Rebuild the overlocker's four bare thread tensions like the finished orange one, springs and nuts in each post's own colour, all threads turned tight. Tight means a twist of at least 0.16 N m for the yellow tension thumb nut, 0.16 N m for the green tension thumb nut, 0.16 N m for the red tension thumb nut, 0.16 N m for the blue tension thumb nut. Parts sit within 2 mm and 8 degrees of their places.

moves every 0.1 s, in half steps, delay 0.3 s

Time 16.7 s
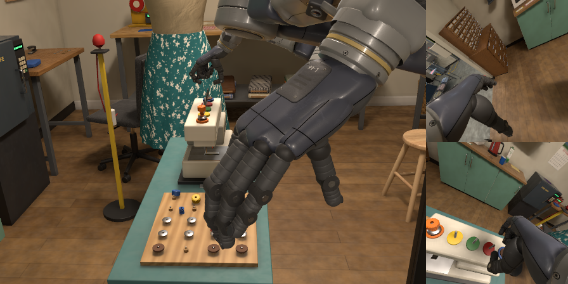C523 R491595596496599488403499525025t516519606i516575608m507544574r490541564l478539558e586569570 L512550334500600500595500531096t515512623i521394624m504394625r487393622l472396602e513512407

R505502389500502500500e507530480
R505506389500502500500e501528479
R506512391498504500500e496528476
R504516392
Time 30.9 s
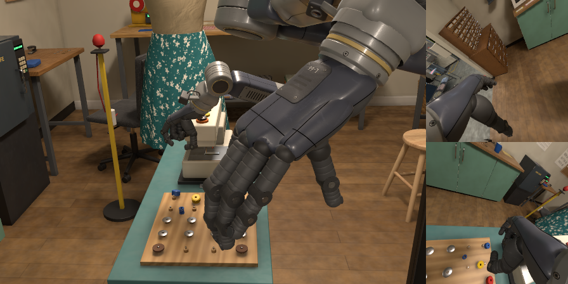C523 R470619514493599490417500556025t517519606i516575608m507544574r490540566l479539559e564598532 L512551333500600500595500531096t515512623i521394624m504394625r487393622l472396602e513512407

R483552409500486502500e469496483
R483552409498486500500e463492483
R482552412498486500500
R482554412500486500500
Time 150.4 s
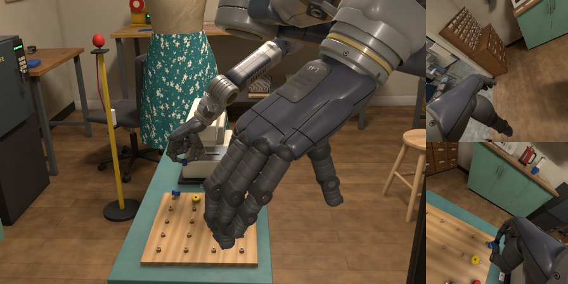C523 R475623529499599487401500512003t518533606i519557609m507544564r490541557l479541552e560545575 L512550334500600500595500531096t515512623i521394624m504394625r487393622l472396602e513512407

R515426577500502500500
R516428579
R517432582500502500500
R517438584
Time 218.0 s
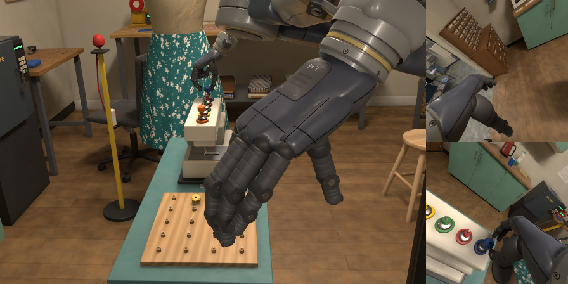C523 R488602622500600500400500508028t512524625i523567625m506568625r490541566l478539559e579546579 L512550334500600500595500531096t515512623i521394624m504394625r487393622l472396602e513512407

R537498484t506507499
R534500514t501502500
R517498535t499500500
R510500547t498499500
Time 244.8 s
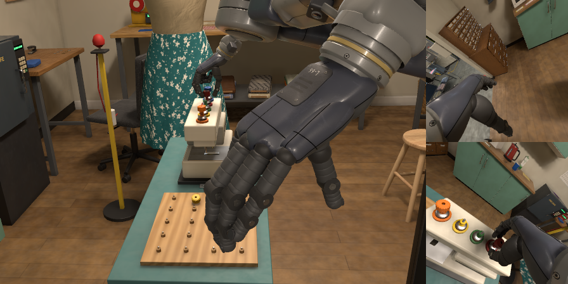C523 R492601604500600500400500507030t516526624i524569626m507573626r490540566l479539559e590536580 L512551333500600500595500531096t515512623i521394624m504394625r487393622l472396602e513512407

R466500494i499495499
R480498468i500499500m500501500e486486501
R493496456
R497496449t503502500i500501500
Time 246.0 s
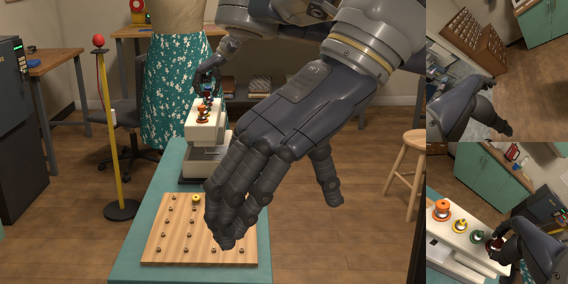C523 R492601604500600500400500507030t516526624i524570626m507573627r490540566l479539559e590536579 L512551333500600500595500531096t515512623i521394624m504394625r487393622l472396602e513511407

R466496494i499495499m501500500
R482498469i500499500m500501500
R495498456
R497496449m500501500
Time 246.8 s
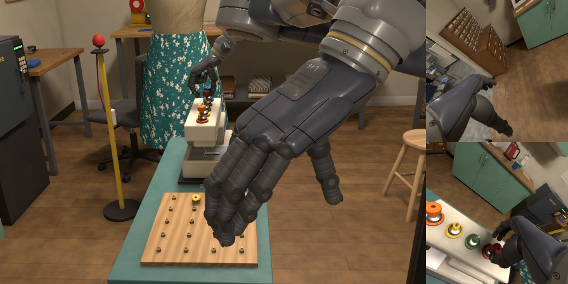C523 R488601601500600500400500508029t514524625i524568625m506568625r490540566l479539559e587535580 L512550334500600500595500531096t515512623i521394624m504394625r487393622l472396602e513512407

R513500542t499499500
R508498549m499494499
R510500539m499493499
Ri498495499
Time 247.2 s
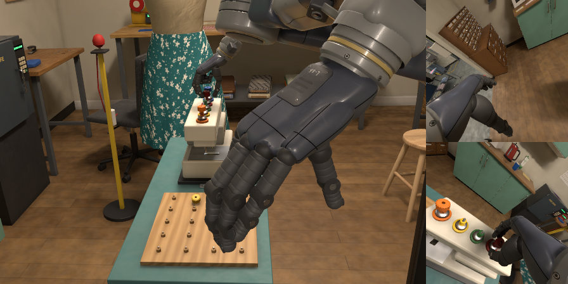C523 R492601605500600500400500507030t515526624i525571626m507572626r490540566l479539559e590536580 L512551333500600500595500531096t515512623i521394624m504394625r487393622l472396602e513513407

Ri498493499m499500500
Ri498492499m500501500
hold
Ri499491498
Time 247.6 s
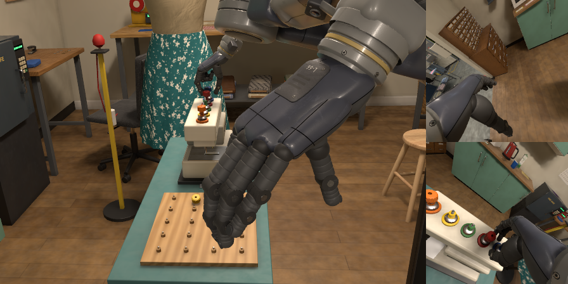C523 R493601610500600500400500508029t515526624i524573626m506567625r490540566l479539559e590537580 L512550334500600500595500531096t515512623i521394624m504394625r487393622l472396602e513513407

Ri500491498
R500498498i500491498
R479498499i500491498
R464496495
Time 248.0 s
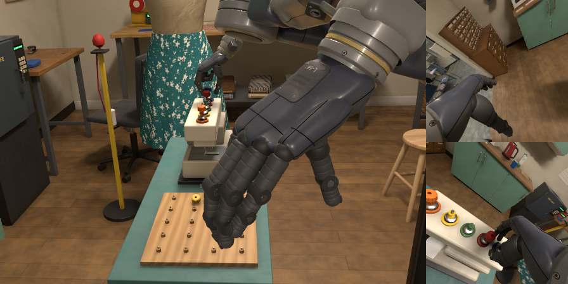C523 R493601610500600500400500508028t515526624i523571626m506568625r490540566l479539559e590537580 L512550334500600500595500531096t515512623i521394624m504394625r487393622l472396602e513513407

R472496478i500498499
R489498464i501504501
R496498453i501506501e508484500
R502498452t505503500i500504501e511482501
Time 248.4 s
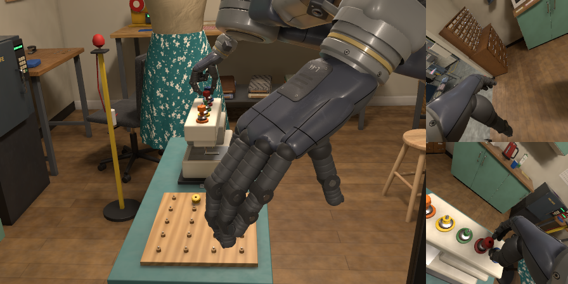C523 R487601608500600500400500508026t512524624i523562624m506568625r490540566l479539559e584538580 L512550334500600500595500531096t515512623i521394624m504394625r487393622l472396602e513513407

R522498464t507507500i500502501 Le500502502
R538496488t504506500
R531494517t500501500
R517502535
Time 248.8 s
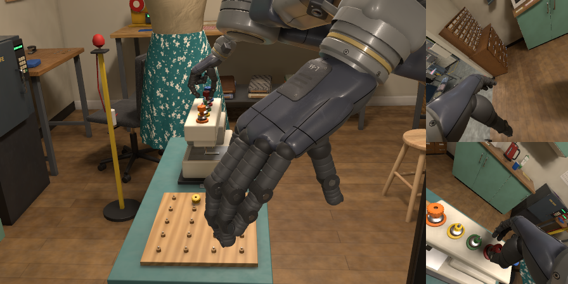C523 R489602600500600500400500508028t515525624i524568625m506568625r490540566l479539559e588534580 L512551334500600500595500531096t515512623i521394624m504394625r487393622l472396602e513513407

R510502547
R503502545m499494499
R485500531m499495499
R467498508i499494499m500499500
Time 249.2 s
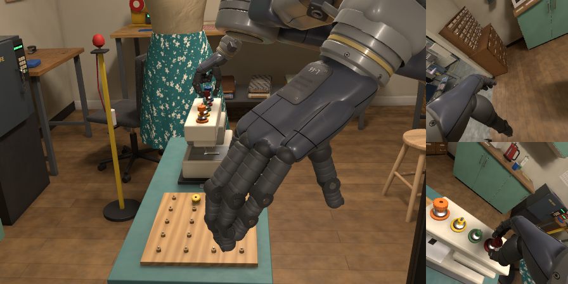C523 R492601605500600500400500507030t515526624i525571626m507571626r490540566l479539559e590536580 L512551333500600500595500531096t515512623i521394624m504394625r487393622l472396602e513513407

R472498480i499498499
R488498462m500501500
R496496453i500501500m500501500e508484500
R502496452t505503500e510484499
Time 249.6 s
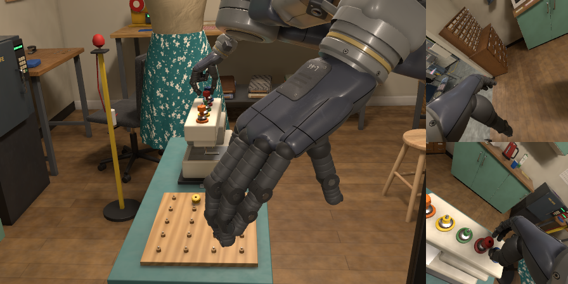C523 R487602609500600500400500508027t514525624i524567625m506567625r490540566l479539559e584538580 L512550334500600500595500531096t515512623i521394624m504394625r487393622l472396602e513513407

R522498466t507507499e525488500 Le499506502
R538500488
R533498514t500501500
R515494535
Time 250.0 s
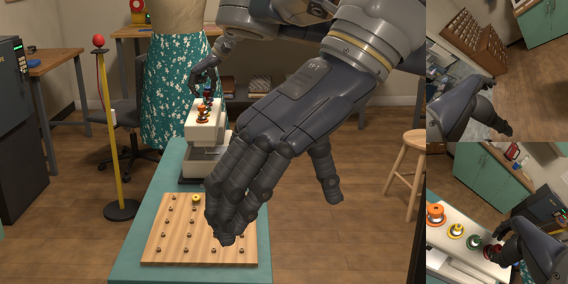C523 R489601600500600500400500507028t515525624i524568625m506568625r490540566l479539559e588534580 L512550334500600500595500531096t515512623i521394624m504394625r487393622l472396602e513512407

R510498547
R503500545m499493498
R483500531m500494498
R466500511i499494499m500499500e457500501
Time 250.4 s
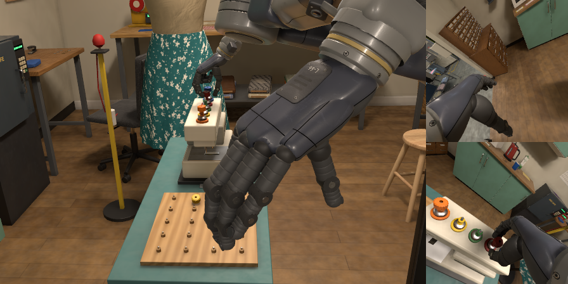C523 R492601605500600500400500507030t515526624i525571626m506571626r490540566l479539559e590537580 L512550333500600500595500531096t515512623i521394624m504394625r487393622l472396602e513513407

R473498482i500498500e475492500
R488496462e500488500
R498498451m500501500e509486502
R501498454e506488500 Le500506502
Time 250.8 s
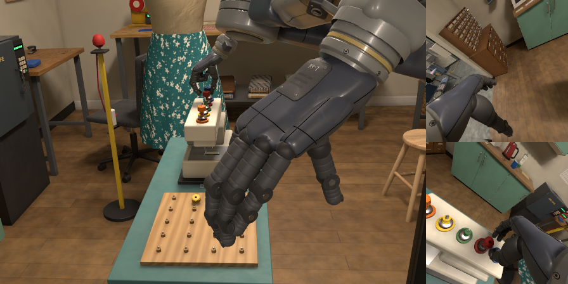C523 R487601609500600500400500508027t514525624i524567625m506567625r490540566l479539559e584537580 L512550334500600500595500531096t515512623i521394624m504394625r487393622l472396602e513512407

R512496481t511504500
R518494514500492502500t509507499
R515500519500462500500e492564494
R506498509500432500500t500501500e456584490
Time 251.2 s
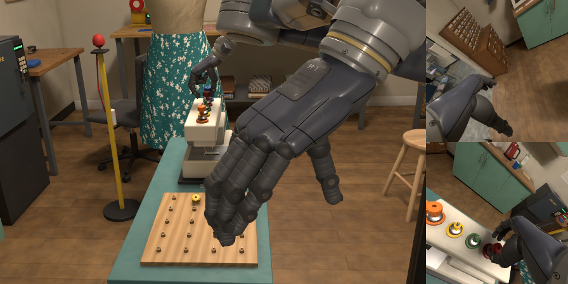C523 R488601602500600500400500507029t515523625i524568626m506568625r490540566l479539559e587535580 L512550334500600500595500531096t515512623i521394624m504394625r487393622l472396602e513513407

R504502501498440500500t497500500e450558490
R503500497498470500500
hold
Rt499499500
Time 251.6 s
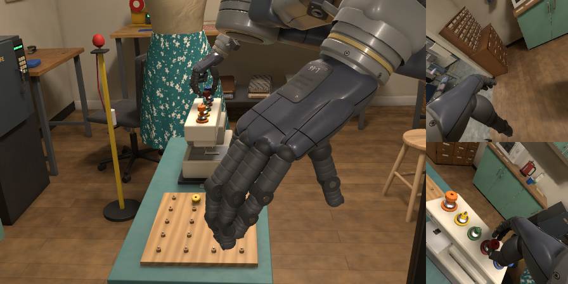C523 R489602605500600500404500472027t517526624i524568626m506568625r490540566l479539559e581548578 L512550334500600500595500531096t515512623i521394624m504394625r487393622l472396602e513513407

hold
hold
hold
R500500500
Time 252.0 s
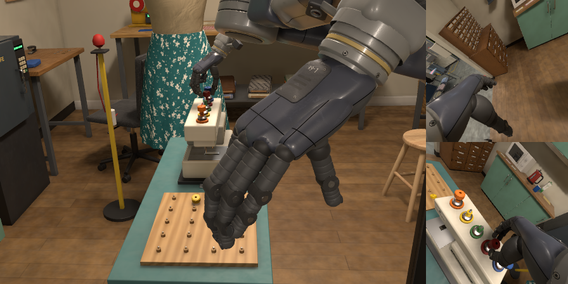C523 R490601605500600500405500468027t516526624i524568626m506568625r490540566l479539559e580548578 L512550334500600500595500531096t515512623i521394624m504394625r487393622l472396602e513513407

R502500500
hold
hold
hold
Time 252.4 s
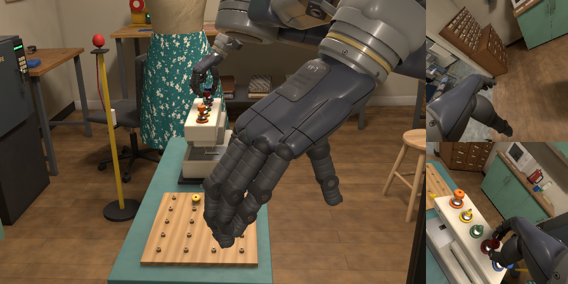C523 R490602605500600500405500468027t516525624i524568626m506568625r490540566l479539559e580548578 L512550334500600500595500531096t515512623i521394624m504394625r487393622l472396602e513513407

Rt499504500i500494500m500495500
hold
Rt500504500i500494500m500495500
Rt500499500i500499499m500495500
Rt501506499i499495499m500497499
Rt502519494i498489496m500492496r500500498l500501498
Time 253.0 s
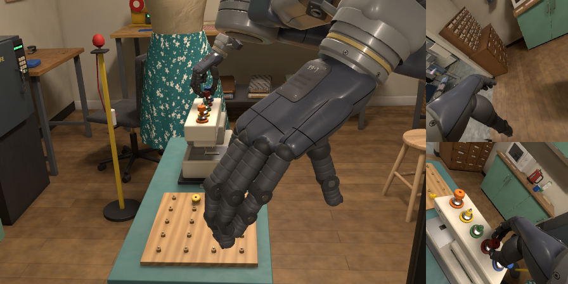C523 R489602605500600500405500468021t515527624i524563626m506563626r490540566l479539559e580548578 L512550334500600500595500531096t515512623i521394624m504394625r487393622l472396602e513513407

Rt503529490i497485495m499488494r500500497l500500497
Rt502523493i498488496m499491496r500500497l501500497
Rt502522492r500500497l501501498
Rr500500497l501501498
R501498498502506500500i498487495r500500497l500500498
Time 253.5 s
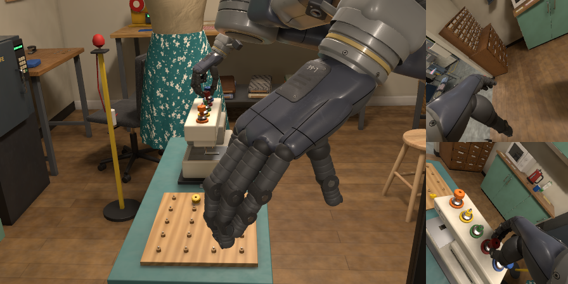C523 R490602605500600500405500468017t515530624i524562626m506562625r490540563l479539556e580548578 L512550334500600500595500531096t515512623i521394624m504394625r487393622l472396602e513513407

R501496498502530500500r500500497l500500498
R502496500500552500500
R502496500500562500500i497488496r500501498l500501498
R502496500500564500500t505522492i497488496m500491496e532470504
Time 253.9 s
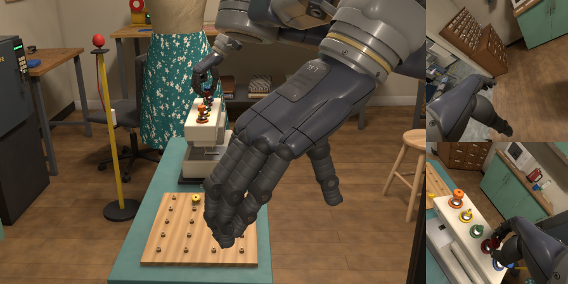C523 R490602605500600500403500478017t514530624i525562625m505561625r490540559l479540554e583548578 L512550334500600500595500531096t515512623i521394624m504394625r487393622l472396602e513513407

R502496500500564502500
R502496501500564502500t508524492i497488496m500490496r499501498l500501499
R502498501500564500500t508527490i496486495m500488495
R502498501500566500500t509530488i496485494m500487494r499501499e483460504
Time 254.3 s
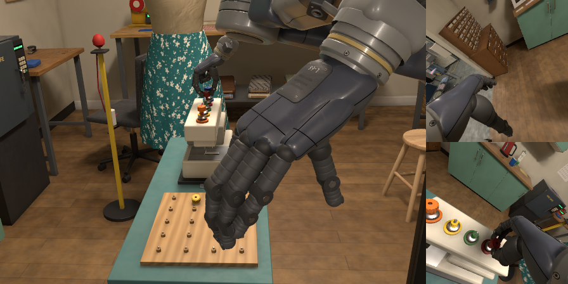C523 R490602605500600500403500524016t511530623i525561625m506562625r491541558l479541552e590543579 L512550334500600500595500531096t515512623i521394624m504394625r487393622l472396602e513513407

R502498501500566500500r500501499
R502496501500560500500t511530488
R502496501500536500500
hold
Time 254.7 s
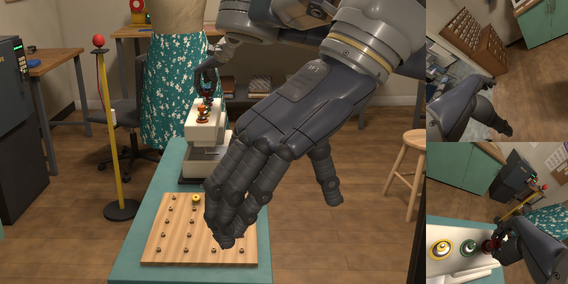C523 R490602605500600500425500566016t510530623i524560625m507562625r490542556l478542551e588536580 L512550333500600500595500531096t515512623i521394624m504394625r487393622l472396602e513513407

R502496501500504500500t513530488r500501500
hold
Rt514531487
R502498500500500500500
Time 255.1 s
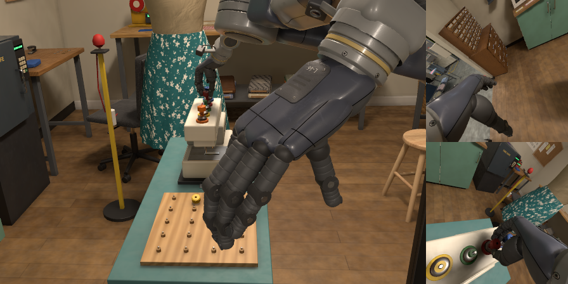C523 R489602605499600500436500577016t509530623i524560625m507562625r490543556l478542551e585536580 L512550334500600500595500531096t515512623i521394624m504394625r487393622l472396602e513513407

Rt515531487
hold
R502498500
Rt513525491i497488496m499489495
Rt505510498i499495499m499496499
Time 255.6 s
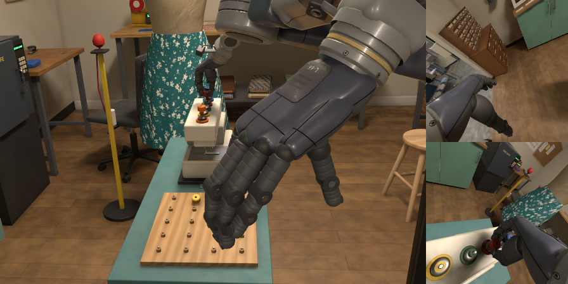C523 R489602605499600500435499576016t510530623i524560625m507562625r490543556l478542551e585536580 L512550334500600500595500531096t515512623i521394624m504394625r487393622l472396602e513513407

R502496501t500499500i500501500m500501500
R503496503500502498500t500498500i500502500m501502500
R504498501t501498500i500503500m501503500
Rt500497500i500503500m500504500
Rt502491500i500511500m500509500r500500503l500499501
Rt504493500i499510500r500497506l501498505
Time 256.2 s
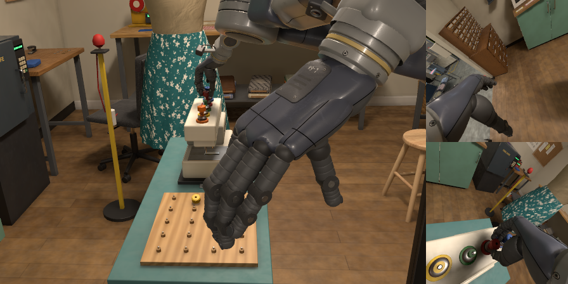C523 R490601606500600500436500577021t510527624i525563625m507563625r490543556l478542551e585536580 L512550334500600500595500531096t515512623i521394624m504394625r487393622l472396602e513513407

Rm500506500r500499504l500499504
Rr500498505l500499503
Rt501500500r500499505l500500502
Rr500498503
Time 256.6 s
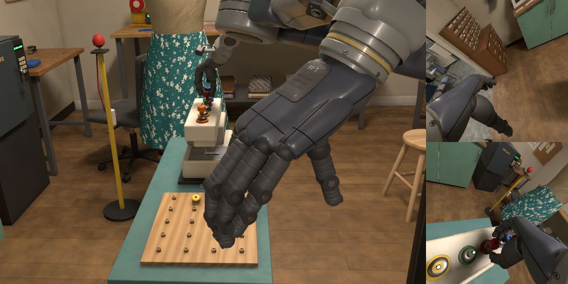C523 R490601605500600500436500577038t513520624i524573625m507572625r490541560l479540554e585536580 L512550334500600500595500531096t515512623i521394624m504394625r487393622l472396602e513513407

Rr500500502l500500502
R501496498
R501494498l500500502
R502490500t501500500
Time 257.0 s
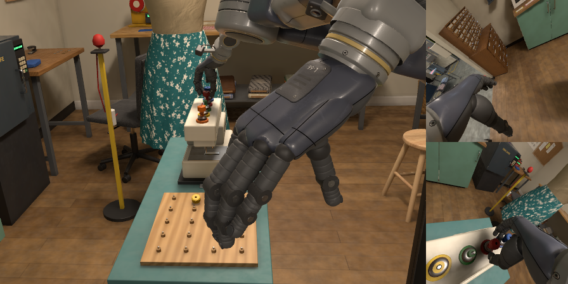C523 R490602605500600500436500577039t514519624i524574625m507574625r490540565l478540557e585536580 L512550334500600500595500531096t515512623i521394624m504394625r487393622l472396602e513513407

R502486500
R503476497
R504466493l501499501
R510464473500498500500
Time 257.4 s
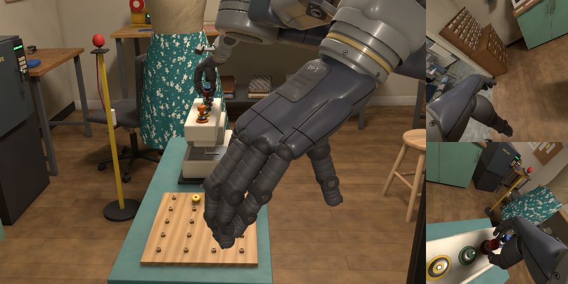C523 R490600606500600500436500577039t515519624i524574625m507574625r490540566l478540559e585535580 L512550334500600500595500531096t515512623i521394624m504394625r487393622l472396602e513513407

R515468447500494500500e520474499
R524478422500486500500e524476498
R529488404500480500500e528486497
R530494398500478500500e528494497
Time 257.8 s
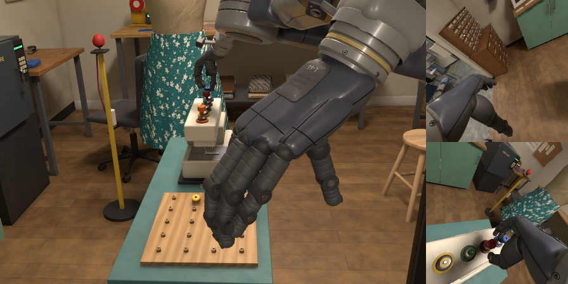C523 R491593600500600500434500575039t515519624i524574625m507574625r490540566l479539560e588531580 L512550334500600500595500531096t515512623i521394624m504394625r487393622l472396602e513513407

R530498398500476500500e526498498
R528506400498472500500e520502497
R529514402498470500500e518506498
R529526402500468498500
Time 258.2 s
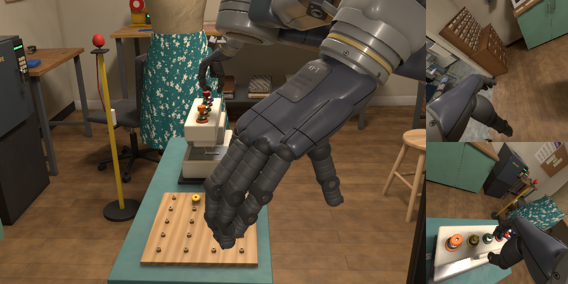C523 R497592578500600501423499564039t515519624i524574625m507574625r490540566l479539560e594529579 L512550334500600500595500531096t515512623i521394624m504394625r487393622l472396602e513513407

R527534402500466498500
R526540409498466500500e502528500 Le500502500
R525548413498466500500e502534500
R524554416500466500500e492538500
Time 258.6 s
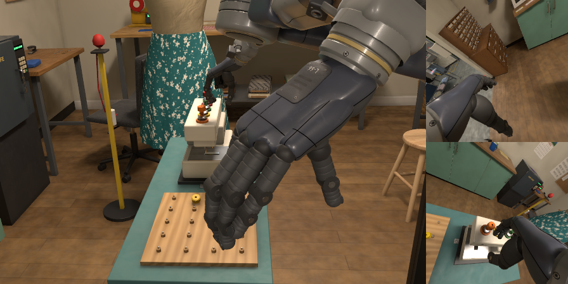C523 R503598555500600501409500540039t515519624i524574625m507574625r490540566l479539560e597532579 L512550334500600500595500531096t515512623i521394624m504394625r487393622l472396602e513513407

R525558417500466500500e491546498
R523564420498466500500e491550496
R522568424498466500500e486552493
R523570426500468500500e482554492
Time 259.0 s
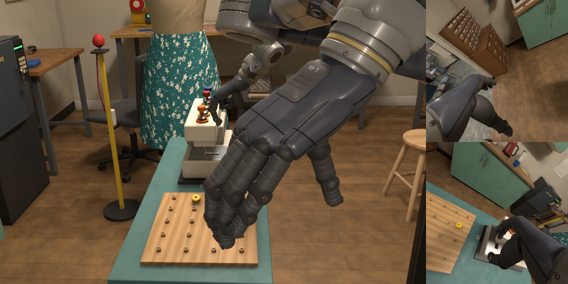C523 R507609539500600501402500519039t515519624i524574625m507574625r490540566l479539560e597541578 L512550334500600500595500531096t515512623i521394624m504394625r487393622l472396602e513513407

R521570429500470500500
R521572429500472500500
R522574431500474500500
R520574431500476500500
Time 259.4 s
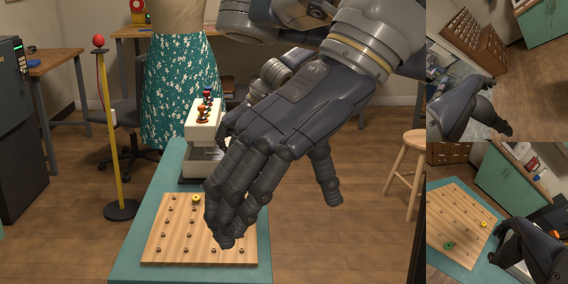C523 R512625522500600500400500494039t515519624i524574625m507574625r490540566l479539560e593553577 L512550334500600500595500531096t515512623i521394624m504394625r487393622l472396602e513513407

R519574435500480500500
R516570450500486500500
R511560470498492500500
R505544488498496500500
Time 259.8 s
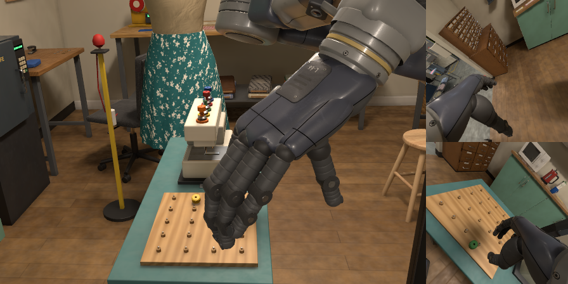C523 R516641508500600501403500477039t515519624i524574625m507574625r490540566l479539560e590567571 L512550334500600500595500531096t515512623i521394624m504394625r487393622l472396602e513513407

R503530497
R502516500
hold
hold
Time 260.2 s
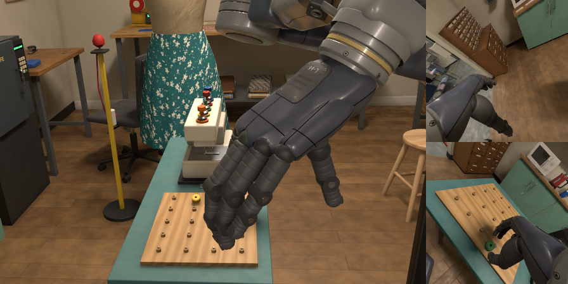C523 R517652503500600500404500472039t515519624i524574625m507574625r490540566l479539560e590574568 L512550334500600500595500531096t515512623i521394624m504394625r487393622l472396602e513513407

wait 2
Re502494493 Le499492502
Re511500487
Re520512482
R502502500t500502500i500498500m500498500e525520483
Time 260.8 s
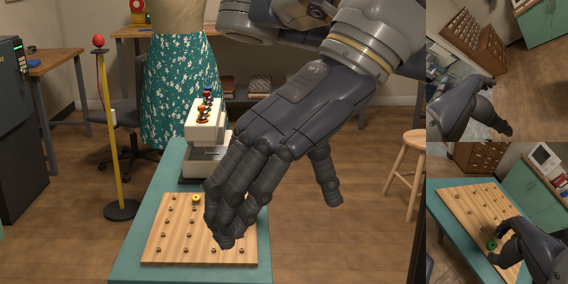C523 R517653503500600500404500473039t515519624i524574625m507574625r490540566l479539560e590573567 L512551333500600500595500531096t515512623i521394624m504394625r487393622l472396602e513513407

R502510500t500504500i500495500m500496500e510514489
R500522500m500496500e496510493
R500518500t500503500i500495500m500496500e495506495
R502506500t500503500i500495500m500496500e497504497
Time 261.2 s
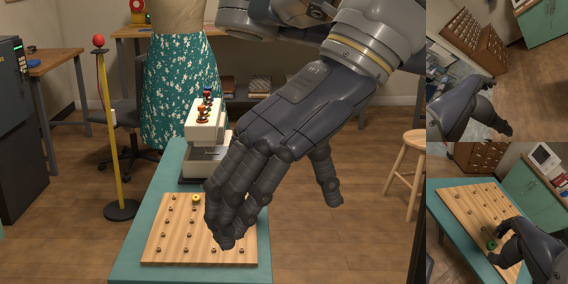C523 R517653503500600500404500473037t515520624i524573625m507573625r490540566l479539560e594576564 L512551333500600500595500531096t515512623i521394624m504394625r487393622l472396602e513512407

Rt500503500i500495500m500496500e498502499
Rt500503500i500495500m500496500
Rt500503500i500495500m500496500
Rt500503500i500495500m500496500
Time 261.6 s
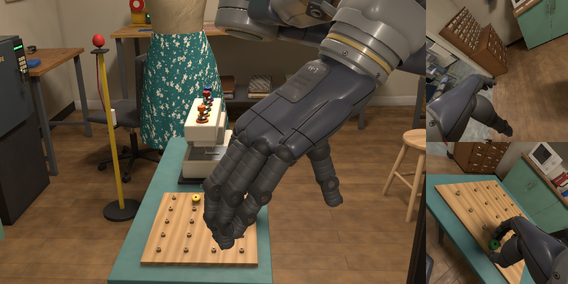C523 R517656503500600500404500473027t515524624i524566625m507567625r490540566l479539560e594577563 L512551334500600500595500531096t515512623i521394624m504394625r487393622l472396602e513512407

Rt500499500i500499499m500495500
Rt500504499i499497499m499499499
R502496500t501511497i499495498m499497498r500500498l500500498
R502492501t502518496i499492498m499494497r500500497l501500497
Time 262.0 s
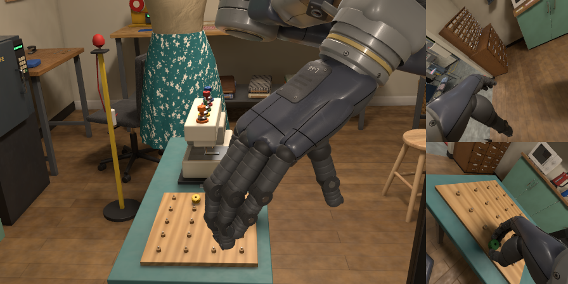C523 R517656503500600500404500473021t515526624i524561626m507563625r490540566l479539560e594577563 L512550333500600500595500531096t515512623i521394624m504394625r487393622l472396602e513512407

R502480501t502516496
R502468501t501511498i499493498m500495498r500500497l501500497
R498452509t501509498r500500497
R494438518500502500500r500500497l500500498
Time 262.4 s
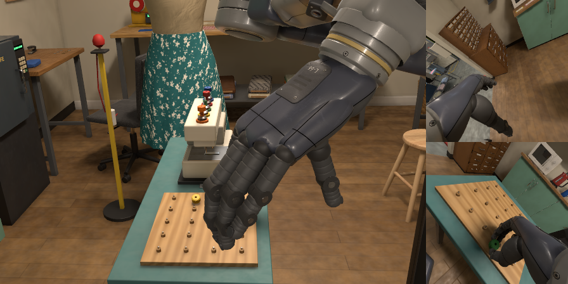C523 R517655503500600500404500473018t515529624i524561625m506563625r490540563l479539557e594576564 L512551333500600500595500531096t515512623i521394624m504394625r487393622l472396602e513512407

R490426533500504500500r500500497l500500498
R486418549500506500500
R482416560502508500500r500501497l500501498
R481416565500508500500
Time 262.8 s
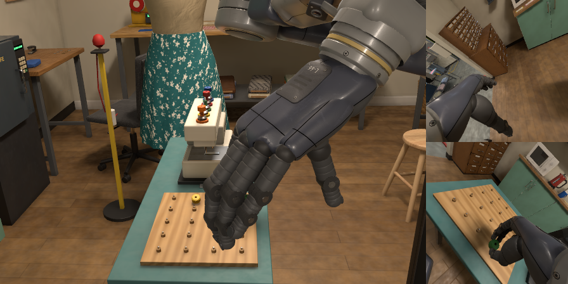C523 R516643506500600499404500474019t515528624i524561625m506563625r491540560l479539555e593568570 L512551333500600500595500531096t515512623i521394624m504394625r487393622l472396602e513512407

R481418565500510500500
R479420565500510500500r499501499l500501499
R480422567500510500500e500390516
R478424569500512500500r499501499l500501499e500386506 Le500500500
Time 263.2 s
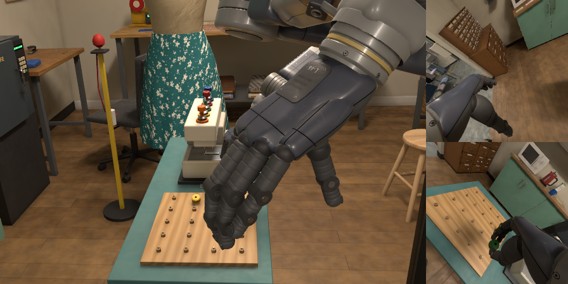C523 R512625520500600500402500479019t515528624i524561625m506563625r491541557l479540552e592548578 L512550334500600500595500531096t515512623i521394624m504394625r487393622l472396602e513512407

R477428574500512500500r500502499l500501499e497388497
R476434576500512500500e499392490
R475440583500512500500e502416485
R474444585500512500500e516458490
